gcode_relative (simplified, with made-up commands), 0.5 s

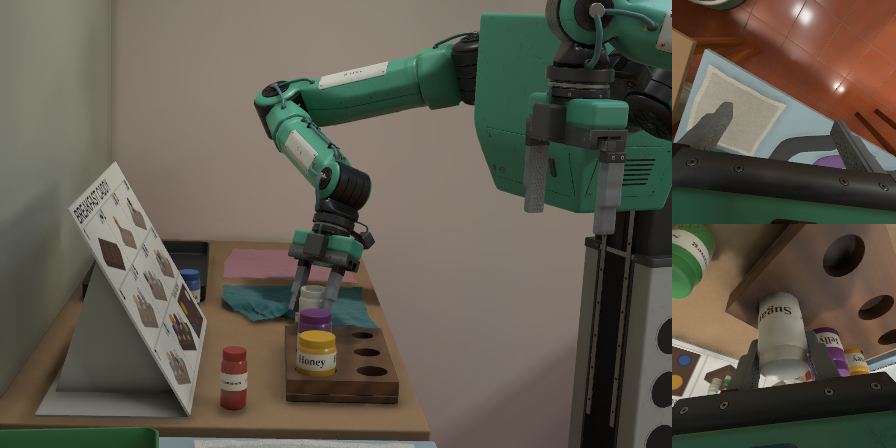R 464 -108 84, 36 24 -90, -55 83 0, 47. L 448 515 356, 0 0 -100, 0 100 0, 110. Base. Camera 1140 1409 547, -42 -89 -19, -91 42 4

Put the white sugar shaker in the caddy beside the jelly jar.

T1 G91 G1 X0.3 Y-0.1 Z-5.2 A0.0 B0.0 C0.0 S41.7
